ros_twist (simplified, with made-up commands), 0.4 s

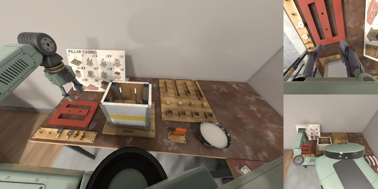R 664 206 164, -1 0 -100, 80 -60 -1, 54. Base. Head -17 47. Camera 232 -24 529, 65 -20 -73, -30 -95 0

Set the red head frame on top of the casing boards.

twist: {linear: {x: 0.030, y: 0.138, z: -0.090}, angular: {x: -0.01, y: 0.00, z: 0.45}}
gripper: {position: 0.054}
cmd_vel: {linear: {x: 0.000, y: 0.000}, angular: {z: 0.000}}
head: {pan: 0.00, tilt: 0.00}
